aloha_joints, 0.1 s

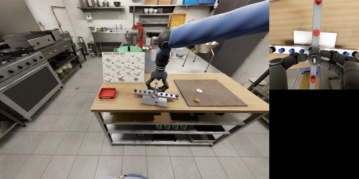R joints 121 28 -117 115 -69 20 -92, 684 -96 951, 0 0 -100, -8 -100 0, 32, tips 0 -29 159, 15 25 161, -15 26 161. Torso joints 584. Base. Camera 140 6 1409, 75 9 -65, 12 -99 0
[2.111, 0.496, -2.035, 2.001, -1.208, 0.347, -1.607, 0.21, 0.000, -0.029, 0.159, 0.015, 0.025, 0.161, -0.015, 0.026, 0.161, 0.584, 0.000, 0.000, 0.000]

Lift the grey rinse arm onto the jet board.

[2.111, 0.494, -2.035, 2.000, -1.209, 0.347, -1.607, 0.11, 0.000, -0.025, 0.156, 0.015, 0.022, 0.158, -0.015, 0.022, 0.158, 0.584, 0.000, 0.000, 0.000]
